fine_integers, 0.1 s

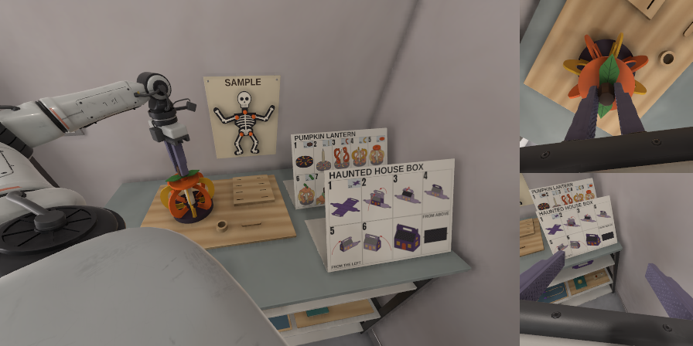R 311 -353 512, 69 46 -57, 48 -87 -12, 128. L 262 604 200, 0 0 -100, 17 -99 0, 25. Base. Head 47 36. Camera 130 64 537, 55 60 -58, 74 -68 0
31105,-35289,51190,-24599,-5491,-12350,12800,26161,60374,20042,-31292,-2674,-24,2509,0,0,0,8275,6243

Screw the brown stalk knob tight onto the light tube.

31070,-35277,51207,-24597,-5494,-12358,12800,26087,60449,19946,-30992,5112,-27,8,-19,-6,3,8268,6243
